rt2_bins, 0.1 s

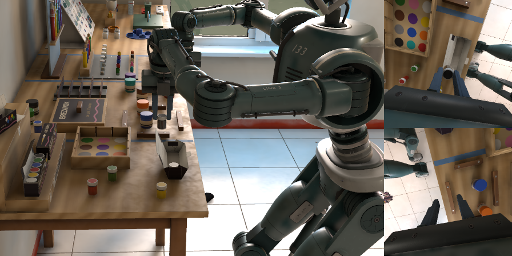R 373 -322 127, 1 15 -99, 100 -1 1, 42. L 450 -26 162, 1 -10 -100, -100 2 -1, 25. Base. Camera 536 1478 780, -10 -91 -40, -99 9 4

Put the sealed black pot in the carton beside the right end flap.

0 128 128 128 128 128 128 157 122 114 121 128 128 128 203 128 128 128
